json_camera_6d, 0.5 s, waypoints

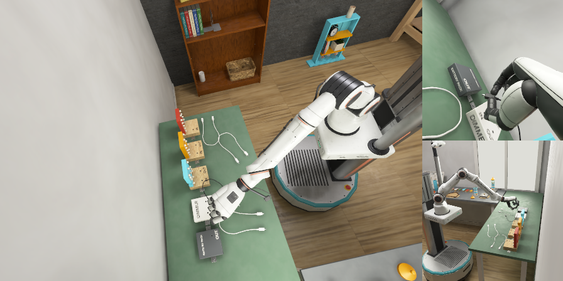R 19 344 899, -44 56 70, -58 42 -70, 0, tips 24 51 154, 26 79 157, 9 64 89, -14 61 79, -31 59 72. Base. Camera 1818, -12 -50 -86
{"arm": {"position": [0.019, 0.344, 0.899], "rotation": [0.683, 0.717, -0.139, -0.581, 0.418, -0.699], "gripper": 0.000, "thumb": [0.024, 0.051, 0.154], "index": [0.026, 0.079, 0.157], "middle": [0.009, 0.064, 0.089], "ring": [-0.014, 0.061, 0.079], "little": [-0.031, 0.059, 0.072]}, "base": [0.000, 0.000, 0.000]}

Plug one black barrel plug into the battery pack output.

{"arm": {"position": [0.000, 0.382, 0.868], "rotation": [0.762, 0.561, 0.324, -0.157, 0.645, -0.747], "gripper": 0.000, "thumb": [0.027, 0.069, 0.145], "index": [0.030, 0.061, 0.146], "middle": [0.009, 0.064, 0.089], "ring": [-0.014, 0.061, 0.079], "little": [-0.030, 0.059, 0.073]}, "base": [0.000, 0.000, 0.000]}
